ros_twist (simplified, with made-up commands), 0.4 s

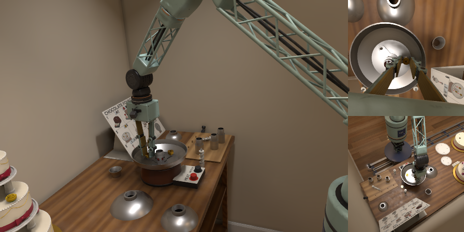R 829 -243 122, 0 0 -100, 98 -22 0, 32. Camera 286 708 665, 37 -87 -33, -93 -36 -7

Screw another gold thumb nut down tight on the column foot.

twist: {linear: {x: -0.001, y: 0.003, z: 0.001}, angular: {x: -0.01, y: 0.00, z: 1.57}}
gripper: {position: 0.032}
